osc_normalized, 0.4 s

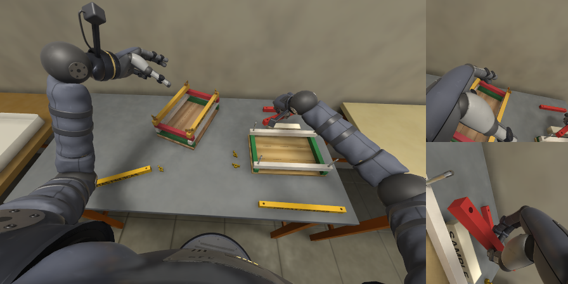R 683 -195 122, 29 -41 -86, 83 56 0, 13, tips 15 33 124, 24 61 125, 6 61 124, -10 43 56, -22 42 51. L 535 233 360, 35 -73 -58, -91 -42 -1, 96, tips 15 12 123, 23 -106 124, 6 -106 125, -10 -40 67, -22 -39 60. Base. Camera 122 14 625, 58 11 -81, 18 -98 0

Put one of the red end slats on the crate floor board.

[-0.167, -0.258, 0.098, -0.001, -0.002, 0.450, 1.00, 0.000, 0.000, 0.000, 0.000, 0.000, 0.000, 0.000, 0.000, 0.000, 0.000, 0.000, 0.000, 0.000, 0.000, 0.000, 0.000, 0.000, 0.000, 0.000, 0.000, 0.000, -1.00, 0.000, 0.000, 0.000, 0.000, 0.000, 0.000, 0.000, 0.000, 0.000, 0.000, 0.000, 0.000, 0.000, 0.000, 0.000, 0.000, 0.000, 0.000]
